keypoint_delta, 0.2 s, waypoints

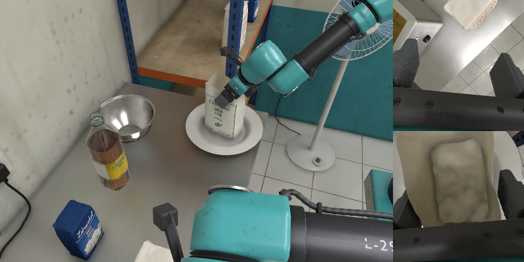R 96 648 787, -44 85 29, 56 0 83, 94. L -50 481 143, -36 87 33, 93 30 21, 94. Camera 820, -1 72 69, 100 1 0

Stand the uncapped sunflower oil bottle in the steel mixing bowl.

R500470500500500500500500500 L500500500
